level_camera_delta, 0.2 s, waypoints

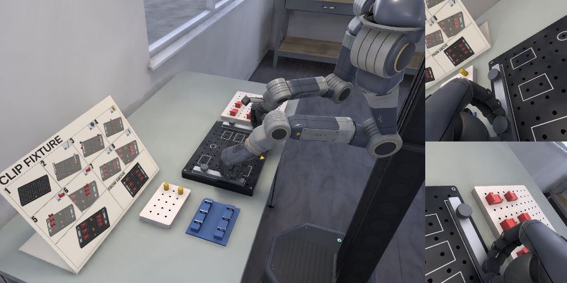R 181 674 1028, 0 100 0, -22 0 97, 16, tips 14 31 124, 23 63 125, 6 62 124, -10 43 56, -22 42 51. L 72 676 746, 0 100 0, 99 0 -15, 20, tips 15 -27 124, 24 -64 126, 6 -60 125, -10 -40 66, -21 -39 60. Base. Camera 709, 1 59 81, 100 -1 0

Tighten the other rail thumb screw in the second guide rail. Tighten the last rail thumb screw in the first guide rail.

R499500499500501500484t514529488i497483493m499486493r500499500l500500500 L500501501500540500482t502474492i498513496m500509495r500500497l501500497 B500500500
